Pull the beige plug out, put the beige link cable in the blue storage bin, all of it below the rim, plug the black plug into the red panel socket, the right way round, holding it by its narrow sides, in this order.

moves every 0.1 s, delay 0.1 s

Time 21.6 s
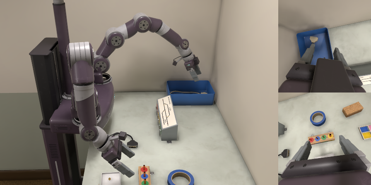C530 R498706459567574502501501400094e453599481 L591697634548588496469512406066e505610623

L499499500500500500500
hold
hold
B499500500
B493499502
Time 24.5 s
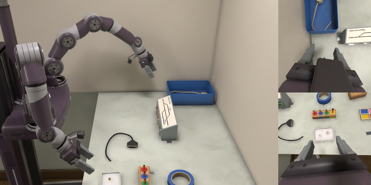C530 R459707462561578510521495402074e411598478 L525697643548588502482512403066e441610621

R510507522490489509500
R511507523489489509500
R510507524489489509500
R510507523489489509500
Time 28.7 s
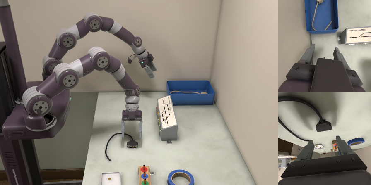C530 R496726529500578438600500501074e458628543 L525697644548588502481512402066e441610621

R500511493
R501514492
R501516492
R500517493501500500500
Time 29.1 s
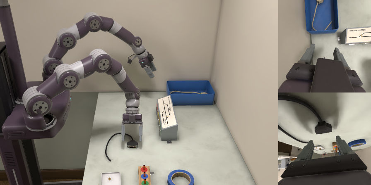C530 R496731526500578437600500501074e460631542 L525697644548588502481512402066e441610621

R500515494
R499510496
R499506499
R499504500
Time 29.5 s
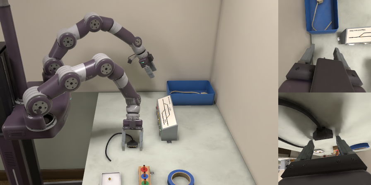C530 R497738524500578438600500500074e462636542 L525697644548588502481512402066e441610621

hold
hold
R499499499500500500460
R499499499500500500460
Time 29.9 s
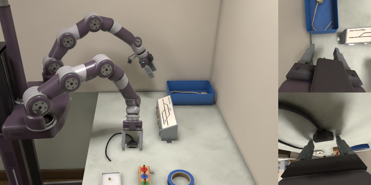C530 R496739524500578438600500501074e462637542 L525697644548588502481512402066e441610621

R500499499500500500460
R500499499500500500490
R499499499500500499490
R499499499500500499490
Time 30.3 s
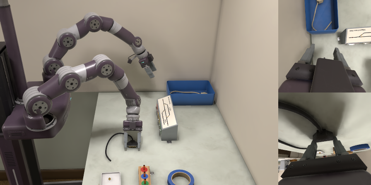C530 R497739524500578438600501501054e462637542 L525697644548588502481512402066e441610621

hold
hold
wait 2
R499495500 L498496495499500500506
R499490500 L497493489498500500500
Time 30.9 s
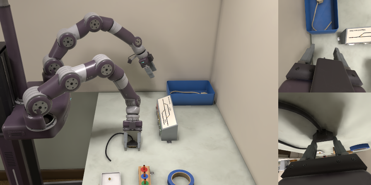C530 R497739524501578438600500501054e462637542 L525697644548588502481512402066e441610621

R499485500502500499500 L495490483497499501500
R500481500503500497500 L494488478496499502500
R501479501505500495500 L493484472495499502500
R503479503507499492500 L492482468494499502500
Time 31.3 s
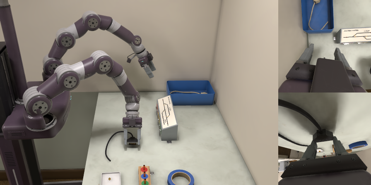C530 R497732525503580440600496501054e459628540 L524693636547588498483507402072e438605617

R504481504509499489500 L492481465493499502500
R505483506511499488500 L492480463492499503500
R505484507512499487500 L492479462492500503500
R505484506512498486500 L492479462492500503500
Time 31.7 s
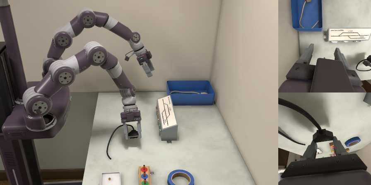C530 R499725527516586451598482501054e455619537 L521686623544589490484497401072e435601612

R505484506512498486500 L491479462492499503500
R505484506512498487500 L491479462493499502500
R505483507512498486500 L492479462493499502500
R505483507513499486500 L492479462492499503500
